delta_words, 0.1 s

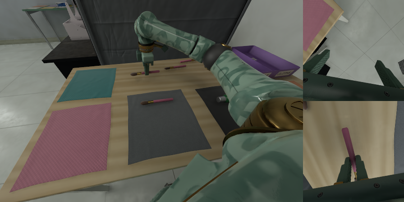R -27 315 487, -3 100 8, 19 8 -98, 12. L -541 158 11, 0 100 0, -76 0 -65, 110. Base. Head -40 49. Camera 370, 0 75 66, 100 0 0

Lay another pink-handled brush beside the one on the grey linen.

R right 16 up 2 near 50 tipnear 1 close 12 L right 0 tipaway 0 B500500500
